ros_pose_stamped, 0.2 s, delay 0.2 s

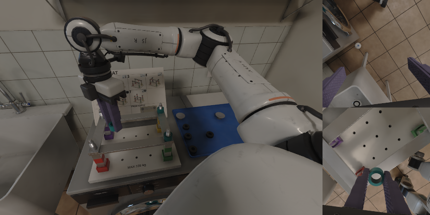R 448 -166 225, -1 0 -100, -99 -16 1, 29. L 400 240 286, 0 0 -100, -48 88 0, 128. Base. Head -46 37. Camera 130 -62 521, 56 -57 -60, -72 -70 0
right_pose: {position: {x: 0.4478, y: -0.1657, z: 0.2252}, orientation: {x: 0.761, y: -0.649, z: -0.006, w: 0.003}}
right_gripper: {position: 0.0288}
left_pose: {position: {x: 0.4000, y: 0.2396, z: 0.2856}, orientation: {x: 0.249, y: -0.969, z: 0.000, w: 0.000}}
left_gripper: {position: 0.1280}
base: {forward: 0.0000, left: 0.0000, turn_left: 0.000}
head: {pan: -0.799, tilt: 0.648}

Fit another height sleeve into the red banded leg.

right_pose: {position: {x: 0.4734, y: -0.0980, z: 0.2290}, orientation: {x: 0.761, y: -0.648, z: -0.005, w: -0.002}}
right_gripper: {position: 0.0000}
left_pose: {position: {x: 0.4004, y: 0.2397, z: 0.2854}, orientation: {x: 0.249, y: -0.969, z: 0.001, w: 0.001}}
